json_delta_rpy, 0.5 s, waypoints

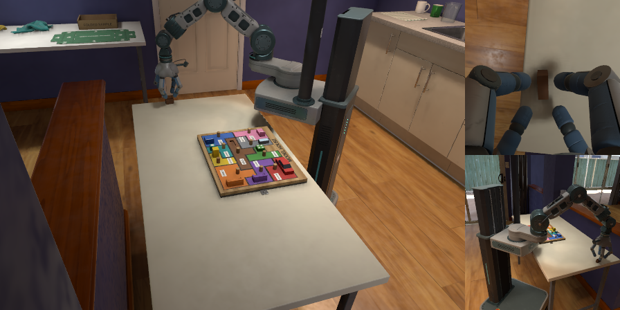R 610 205 58, 0 0 -100, -16 99 0, 46, tips 0 -33 158, 33 0 157, 0 32 157, -33 0 158. Base. Camera -414 1393 729, 40 -73 -56, -87 -50 3

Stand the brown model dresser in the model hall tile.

{"arm": {"position": {"x": -1.4, "y": 0.2, "z": -30.9}, "rotation": {"roll": 0.0, "pitch": 0.0, "yaw": 1.5}, "grip": 0.19, "thumb": {"thumb_x": 0.0, "thumb_y": 8.7, "thumb_z": 0.0}, "index": {"index_x": -8.1, "index_y": 0.0, "index_z": 0.0}, "middle": {"middle_x": 0.0, "middle_y": -8.1, "middle_z": 0.0}, "ring": {"ring_x": 8.1, "ring_y": 0.0, "ring_z": 0.0}}, "base": {"forward": 0.2, "left": 0.0, "turn_left": 0.0}}
